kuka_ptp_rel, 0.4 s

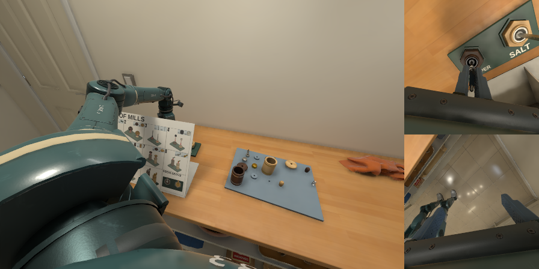R joints 134 4 110 77 41 83 110, 390 -546 1254, 0 0 -100, 0 -100 0, 110. L joints 97 73 -123 52 -72 71 -40, 405 661 976, 0 0 -100, -26 -97 0, 11. Torso joints 499. Base. Head 47 37. Camera 89 64 1442, 55 58 -60, 73 -68 0

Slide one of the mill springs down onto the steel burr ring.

L: PTP_REL {A1 -4.88, A2 -1.71, A3 0.31, A4 -2.32, A5 3.03, A6 -3.30, A7 -1.41}
L: GRIP(8.5)
